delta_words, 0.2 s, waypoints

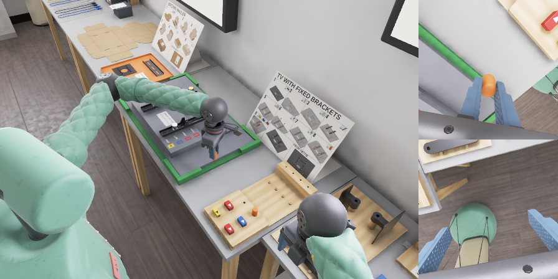R 211 730 333, 0 100 0, 54 0 -84, 110. L 19 872 830, 0 100 0, -46 0 -89, 18. Camera 1019, 0 69 72, 100 0 0

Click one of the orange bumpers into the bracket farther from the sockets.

R right 0 tipaway 0 L left 36 away 41 tipaway 0 close 9
